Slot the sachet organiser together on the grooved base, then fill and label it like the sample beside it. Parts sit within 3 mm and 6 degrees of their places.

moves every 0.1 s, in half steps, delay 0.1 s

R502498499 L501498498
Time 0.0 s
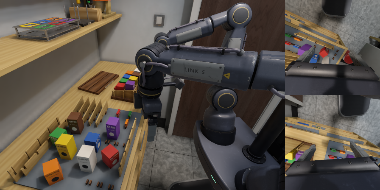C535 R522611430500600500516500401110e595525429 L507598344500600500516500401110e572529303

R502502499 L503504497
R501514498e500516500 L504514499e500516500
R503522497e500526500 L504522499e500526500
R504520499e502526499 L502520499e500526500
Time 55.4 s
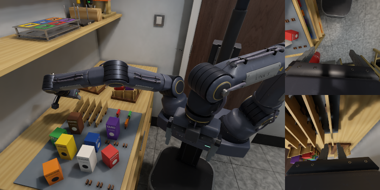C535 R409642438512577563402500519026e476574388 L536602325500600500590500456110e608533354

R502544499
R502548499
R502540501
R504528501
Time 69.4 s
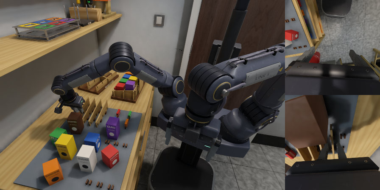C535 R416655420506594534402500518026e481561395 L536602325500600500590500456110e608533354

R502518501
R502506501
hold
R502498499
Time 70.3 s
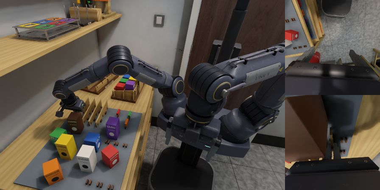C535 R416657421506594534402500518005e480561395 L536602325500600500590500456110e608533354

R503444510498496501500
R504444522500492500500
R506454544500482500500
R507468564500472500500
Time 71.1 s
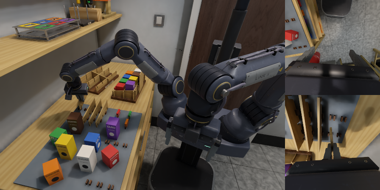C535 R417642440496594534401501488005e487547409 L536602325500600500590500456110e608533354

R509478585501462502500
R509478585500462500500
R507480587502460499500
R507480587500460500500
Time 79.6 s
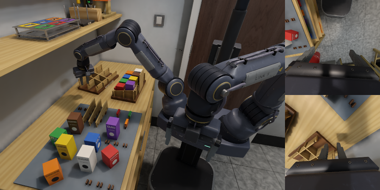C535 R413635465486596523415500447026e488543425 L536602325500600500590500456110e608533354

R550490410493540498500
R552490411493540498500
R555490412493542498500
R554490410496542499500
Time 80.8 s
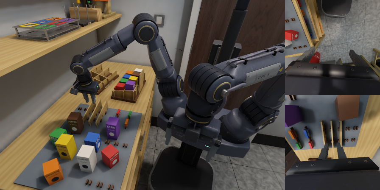C535 R436634417503598518402500518026e502536410 L536602325500600500590500456110e608533354

R502498499498500501500
hold
R502500501
R501516502
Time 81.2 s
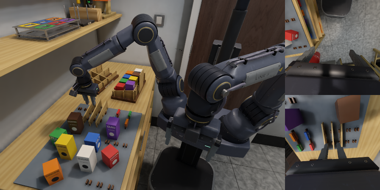C535 R436634417503598517402500518026e502536410 L536602325500600500590500456110e608533354

R500536500
R500554500
R502564499
R502566501
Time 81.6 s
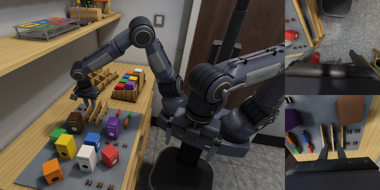C535 R435645417503598517402500518026e497541406 L536602325500600500590500456110e608533354

R502562501
R502554501
R502538499500500500474
R502520499
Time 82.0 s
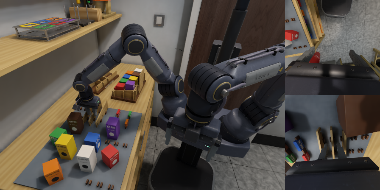C535 R435655417503598517402500518026e492546402 L536602325500600500590500456110e608533354

R502508501
R502500501
hold
hold
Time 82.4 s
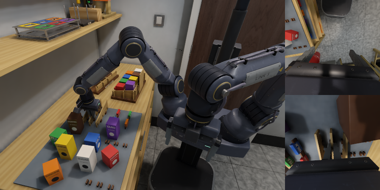C535 R436658417504598517402500518005e491546402 L536602325500600500590500456110e608533354

R502478501
R502458501
R501436510499498502500
R502428524501494502500
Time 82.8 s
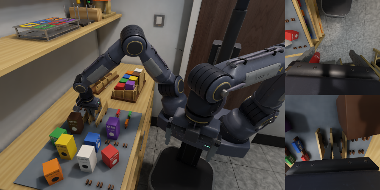C535 R435650417503599517402500517005e495543404 L536602325500600500590500456110e608533354

R501422549500486500500
R499426571500476500500
R494444593500470500500
R493466604502468499500
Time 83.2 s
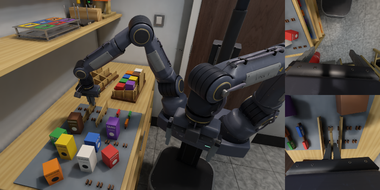C535 R435637428500599517400499505005e500536416 L536602325500600500590500456110e608533354

R490482608502466499500
R488490609500464500500
R487492611500464500500
R486494614500464500500
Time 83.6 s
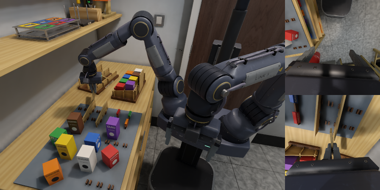C535 R432634450497599517402500481005e499536426 L536602325500600500590500456110e608533354

R485494612501464502500
R486494614502462501500
R488492609502464499500
R489492613500462500500
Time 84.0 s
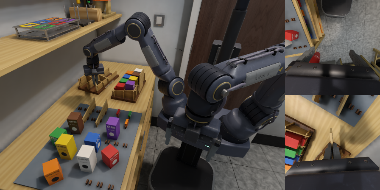C535 R428633473492598516410500456005e493539432 L536602325500600500590500456110e608533354

R493494612501464502500
R496496615501462502500
R500496614500462500500
R504496613502464499500
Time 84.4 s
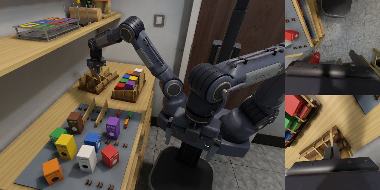C535 R426632496488598513425500434005e486546441 L536602325500600500590500456110e608533354

R510494613502464501500
R517494614501462502500
R523494608501464502500
R527496607501466502500
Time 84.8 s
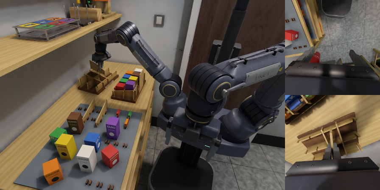C535 R429632522485598509447500415005e482554456 L536602325500600500590500456110e608533354

R529500590500470500500
R528506573502474499500
R519516547502484501500
R510522522501492502500
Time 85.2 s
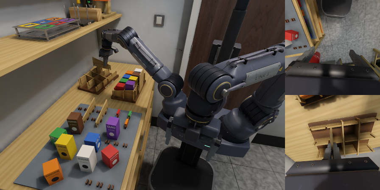C535 R433633538483598507463500407005e482561467 L536602325500600500590500456110e608533354

R504516507
R502506501
hold
hold
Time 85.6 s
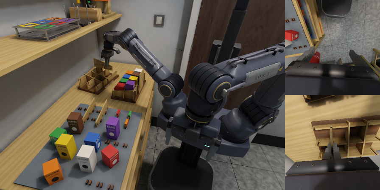C535 R434636538483598506464500407005e482562468 L536602325500600500590500456110e608533354

hold
R502502501
R504506499
R504510499
R502510499
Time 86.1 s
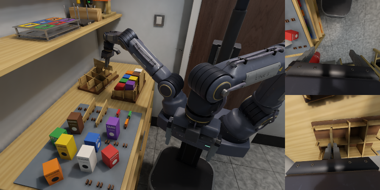C535 R434637538483598506464500407005e482562468 L536602325500600500590500456110e608533354

R502510499
R502510499
R502510499
R502510499
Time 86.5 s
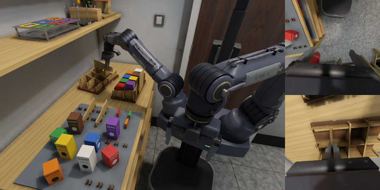C535 R434639538483598506464500407005e481563468 L536602325500600500590500456110e608533354

R502508499
R502508499
R502510499
R502510501
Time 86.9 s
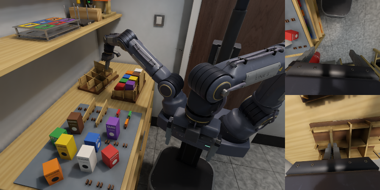C535 R434642538483598506464500407005e481564469 L536602325500600500590500456110e608533354

R502510501
R502510501
R502510499
R502510499
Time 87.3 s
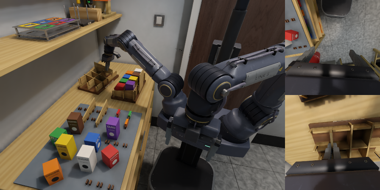C535 R434644538483598506464500407005e481565469 L536602325500600500590500456110e608533354

R502510499
R502510499
R502510499
R502508499
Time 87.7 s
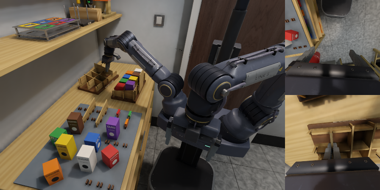C535 R434647538483598506464500407005e480566469 L536602325500600500590500456110e608533354

R502508501
R502508501
R502510501
R504510499
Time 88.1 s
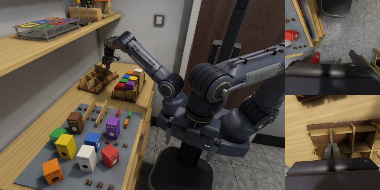C535 R434649539483598506464500407005e480567470 L536602325500600500590500456110e608533354

R504510499
R502510499
R500510500
R502510499
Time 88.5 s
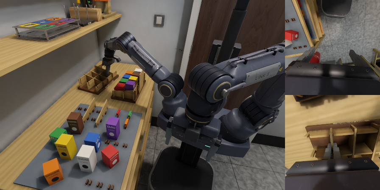C535 R434651538483598506464500407005e479568470 L536602325500600500590500456110e608533354

R502508501
R502510501
R502510501
R502510499
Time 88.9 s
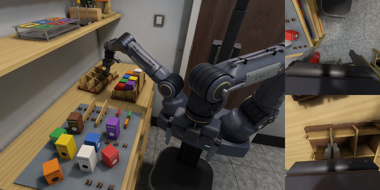C535 R434654539483598506464500407005e479569470 L536602325500600500590500456110e608533354

hold
hold
R502502499500500500513
hold
hold
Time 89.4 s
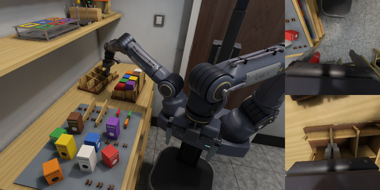C535 R434655539483598507464500407005e479569470 L536602325500600500590500456110e608533354

hold
hold
hold
R502492499
R502472499
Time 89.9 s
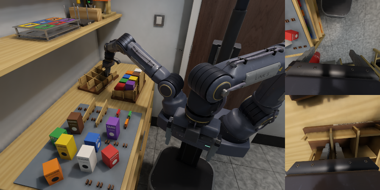C535 R434655538483598506464500407018e479569470 L536602325500600500590500456110e608533354

R502448499
R502428499
R503420495500502500508
R502436479500508500500
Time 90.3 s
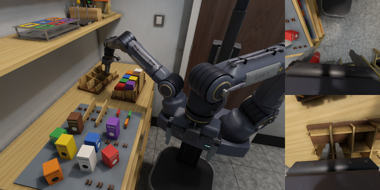C535 R434642538483598507464500407018e481564468 L536602325500600500590500456110e608533354

R498456455500516500500
R496478424500524500500
R494488404500532500500
R493492392500536500500
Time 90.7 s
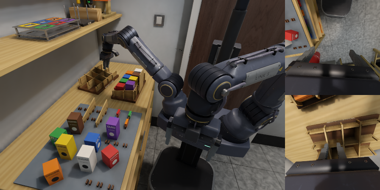C535 R433636527484598509452500412026e483553456 L536602325500600500590500456110e608533354

R493492392500536500500
R495494389500536500500e518460429
R494494388498538501500
R495494389498538499500
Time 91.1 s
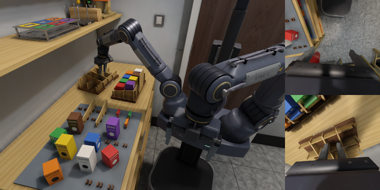C535 R431635504487598513431500428026e488544442 L536602325500600500590500456110e608533354

R493492390498538499500
R493492390500536500500
R495492389500536500500
R495494389500538500500
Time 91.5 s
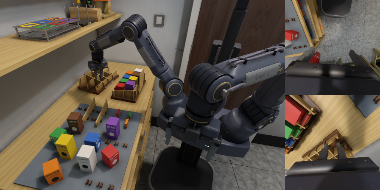C535 R430634481491598516414500449026e493539432 L536602325500600500590500456110e608533354

R495494389498538501500
R492494388498538501500
R494494388498538501500
R495492389500538500500
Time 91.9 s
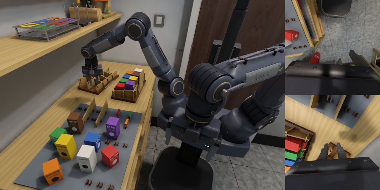C535 R428633458495598517404500473026e496537424 L536602325500600500590500456110e608533354

R495492391500538500500
R495494389500536500500
R495494391498536501500
R496496404498532501500
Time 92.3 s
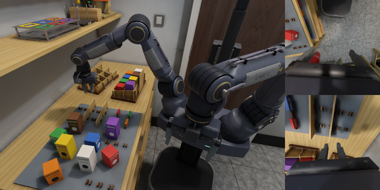C535 R427632435500598518400500499026e496539414 L536602325500600500590500456110e608533354

R496498418498528501500
R499508444500520500500
R499518467500512500500
R500514485
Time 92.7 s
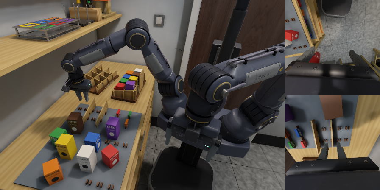C535 R426633420503598518401500517026e495542406 L536602325500600500590500456110e608533354

hold
R504498501
hold
R502502501
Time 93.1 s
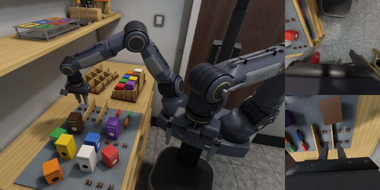C535 R426634418503598518402500518026e494542406 L536602325500600500590500456110e608533354

R502518501
R504540501
R504556501
R502564501
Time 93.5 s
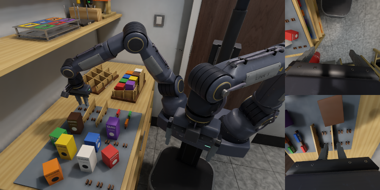C535 R426640418503598518402500518026e492545404 L536602325500600500590500456110e608533354

R502566501
R502560501498502501500
R502550501
R502536501498500501474
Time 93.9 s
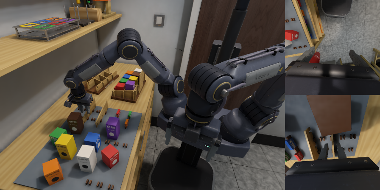C535 R426654419504598517402500519026e487550401 L536602325500600500590500456110e608533354

R502518501
R502506499
hold
hold
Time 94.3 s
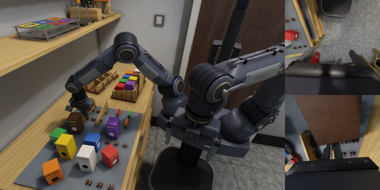C535 R426658419503599517402500518005e486552401 L536602325500600500590500456110e608533354

hold
R502478501
R503458503
R503444512501496502500
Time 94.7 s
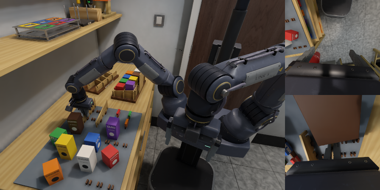C535 R426655419504599517402500518005e487550402 L536602325500600500590500456110e608533354

R505444526502492501500
R509452556500484500500
R513464584500476500500
R514472604500472500500
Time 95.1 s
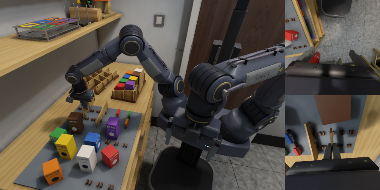C535 R427644429501599517400500508005e491543410 L536602325500600500590500456110e608533354

R514472610500470500500
R514472610502468499500
R513472608502468499500
R514472610500468500500
